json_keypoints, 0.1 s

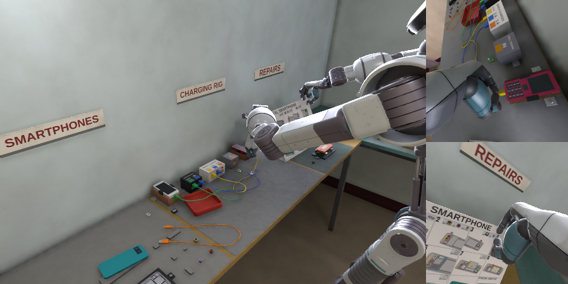R 718 -445 284, 26 0 -96, 95 -17 26, 4, tips 24 41 133, 27 76 136, 9 54 93. L 742 -36 41, 10 -36 -93, 39 -84 37, 0, tips 24 -49 133, 28 -67 136, 8 -56 79. Base. Camera -235 1059 825, 70 -57 -44, -63 -78 0
{"right": {"points": [686.5, -444.3, 399.5, 706.8, -442.8, 280.6, 729.6, -446.8, 286.9], "thumb": [24.3, 40.5, 133.2], "index": [26.5, 75.8, 135.6], "middle": [8.8, 53.8, 92.9]}, "left": {"points": [729.8, 7.1, 152.0, 745.4, -44.6, 44.4, 737.6, -27.7, 37.0], "thumb": [23.8, -49.2, 133.5], "index": [27.9, -66.7, 135.7], "middle": [8.5, -56.0, 78.9]}, "base": [0.0, 0.0, 0.000]}

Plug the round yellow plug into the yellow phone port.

{"right": {"points": [687.7, -444.2, 398.2, 707.8, -442.6, 279.3, 730.6, -446.7, 285.5], "thumb": [24.4, 40.3, 133.6], "index": [26.6, 75.6, 135.6], "middle": [8.8, 53.9, 93.1]}, "left": {"points": [733.9, 8.3, 152.3, 749.6, -43.3, 44.7, 741.8, -26.5, 37.3], "thumb": [25.2, -57.8, 128.5], "index": [29.6, -57.8, 130.6], "middle": [8.5, -56.0, 79.0]}, "base": [0.1, 0.2, 0.000]}
